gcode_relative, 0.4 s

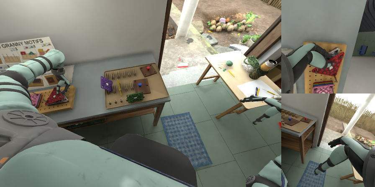R 421 -337 175, -15 40 -90, 94 34 0, 81, tips 13 -10 103, 18 89 104, 3 90 105. L 252 611 81, -94 2 -34, -33 14 93, 3, tips 12 -31 105, 18 -47 106, 3 -47 105. Base. Head 20 54. Camera 104 26 618, 48 20 -85, 34 -94 -3

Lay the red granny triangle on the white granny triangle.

T1 G91 G1 X-0.4 Y-0.1 Z0.2
T2 G91 G1 X3.9 Y-1.4 Z-4.5 A-2.5 B-11.5 C-0.1 S11.1
T2 M100 (thumb) 0.0 6.4 0.3
T2 M100 (index) 0.2 -5.9 0.3
T2 M100 (middle) 0.0 -5.5 0.2
